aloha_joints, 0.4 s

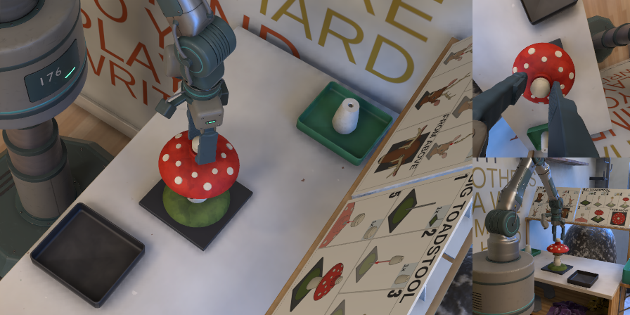R joints -3 31 111 -1 38 -53, 539 21 213, 0 -1 -100, -83 56 0, 43. Torso joints 318. Camera 997 -574 1317, -29 46 -84, 77 63 8
[-0.044, 0.540, 1.931, -0.011, 0.671, -0.929, 0.47, 0.318]

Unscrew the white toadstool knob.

[-0.056, 0.566, 1.877, -0.001, 0.697, 0.050, 0.47, 0.318]
